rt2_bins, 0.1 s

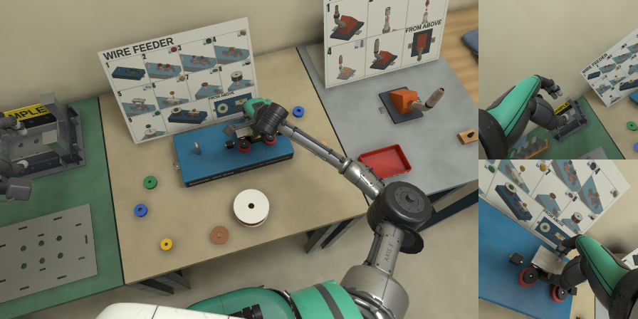R 604 -252 91, 0 0 -100, 100 0 0, 38, tips 16 19 124, 24 71 126, 7 72 125, -10 43 56, -22 42 51. L 488 220 443, 37 -3 -93, -92 8 -37, 43, tips 15 -18 124, 24 -76 126, 6 -76 126, -10 -40 66, -22 -39 60. Camera 111 -97 986, 41 -9 -91, -28 -96 -3

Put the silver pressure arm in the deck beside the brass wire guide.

0 128 128 126 128 128 128 193 128 128 128 128 128 128 128 128 128 128 128 128 128 128 128 128 128 128 128 128 128 139 128 128 128 128 128 128 128 128 128 128 128 128 128 128 128
